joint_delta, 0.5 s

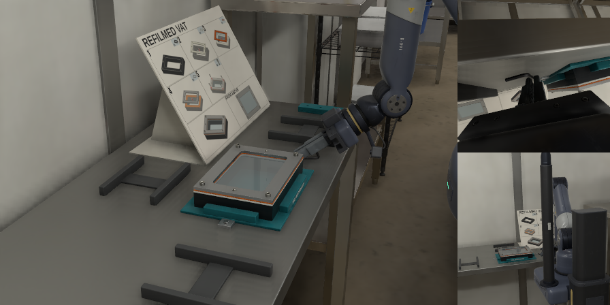R joints 9 52 126 150 54 1, 481 28 875, 78 29 -56, -35 94 -1, 5. Torso joints 533. Base. Camera 220 1150 1382, 33 -85 -40, -94 -35 -1

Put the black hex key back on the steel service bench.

R496504498504502499496 B500500500
